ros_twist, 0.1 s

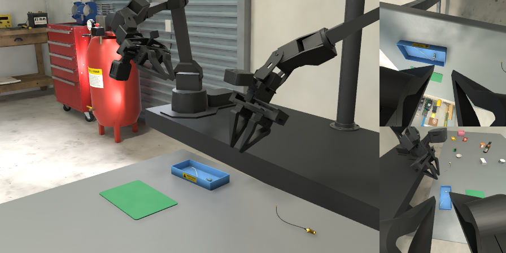R 399 -49 1065, -15 79 -59, 91 34 22, 24. L 338 132 937, 55 -9 -83, 4 100 -8, 30. Camera 894 796 1250, -52 -80 -30, -83 56 -3

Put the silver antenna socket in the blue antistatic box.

right_twist: {linear: {x: 0.000, y: 0.000, z: 0.000}, angular: {x: 0.00, y: 0.00, z: 0.00}}
right_gripper: {position: 0.024}
left_twist: {linear: {x: -0.006, y: 0.010, z: 0.003}, angular: {x: 0.00, y: 0.00, z: 0.00}}
left_gripper: {position: 0.030}
